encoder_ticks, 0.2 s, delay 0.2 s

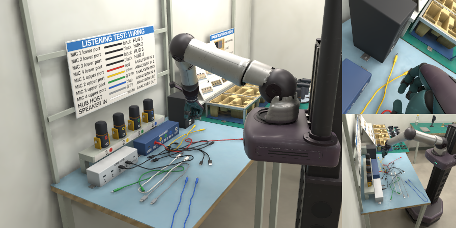R joints 13 72 -49 84 57 27 31, 462 -434 91, 22 15 -96, -24 -95 -21, 4, tips 18 33 106, 18 61 108, 6 43 74, -10 40 66, -22 39 59. Torso joints 774. Base. Camera 93 1106 729, 27 -90 -35, -96 -27 -4
2196,2863,1495,3006,2700,2356,2406,4,18,33,106,18,61,108,6,43,74,-10,40,66,-22,39,59,774,0,0,2048

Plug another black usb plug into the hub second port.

2204,2902,1484,2976,2701,2370,2458,5,18,33,107,18,61,108,6,43,74,-10,40,66,-21,39,59,774,0,0,2048
